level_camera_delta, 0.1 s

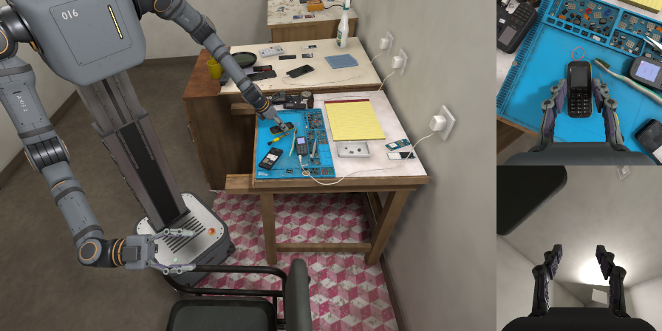R -201 599 337, 100 -3 -4, 2 -57 82, 62. L 72 786 1036, 51 84 19, 34 1 -94, 45. Camera 817, -7 70 71, 100 10 0

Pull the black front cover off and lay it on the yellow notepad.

R522485507495496499500 L501474494500500500492
